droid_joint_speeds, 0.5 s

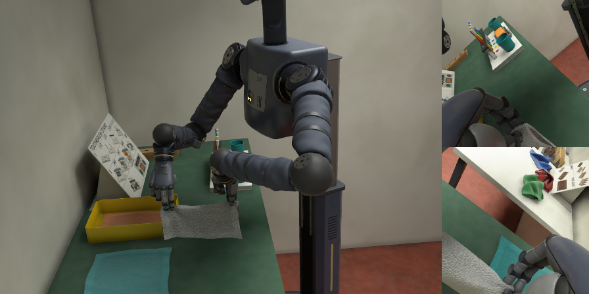R joints 30 17 -47 109 40 -79 -11, 446 19 186, 3 -4 -100, 40 92 -2, 2, tips 17 40 123, 23 57 125, 6 56 125, -10 43 56, -22 42 51. L joints 58 58 -90 130 87 -52 -50, 275 110 185, 1 -2 -100, 40 92 -2, 1, tips 16 -55 120, 23 -71 125, 7 -71 124, -10 -43 56, -22 -42 51. Torso joints 840. Base. Camera 745 1304 906, -33 -86 -38, -92 38 -7

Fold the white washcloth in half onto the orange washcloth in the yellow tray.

[0.03, 0.23, 0.14, 0.08, 0.21, -0.04, -0.14, 1.00, 0.000, 0.000, 0.000, 0.000, 0.000, 0.000, 0.000, 0.000, 0.000, 0.000, 0.000, 0.000, 0.000, 0.000, 0.000, 0.06, -0.37, 0.06, -0.10, -0.10, -0.05, 0.33, 1.00, 0.000, 0.000, 0.000, 0.000, 0.000, 0.000, 0.000, 0.000, 0.000, 0.000, 0.000, 0.000, 0.000, 0.000, 0.000, 0.000, 0.000, 0.000, 0.000]
